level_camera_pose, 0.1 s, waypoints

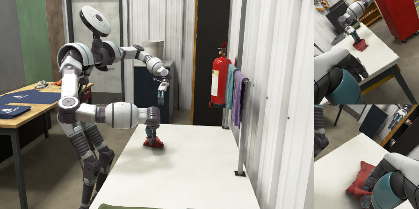R -33 666 1600, 1 99 11, 7 -11 99, 3, tips 22 48 152, 30 71 154, 5 72 154. L 36 579 2219, -3 98 -17, 13 17 98, 76, tips 21 -10 153, 30 -106 155, 6 -106 154. Base. Camera 1502, 0 26 97, 100 0 0
R492667650501599511507489599003t500500500i500500500m500500500 L509645805497598483513517598076t500500500i500500500m500500500 B500500500

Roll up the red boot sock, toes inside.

R492667649500600507507493599016t499492501i500505500m500504501 L509645805497599484513516598076m500501500
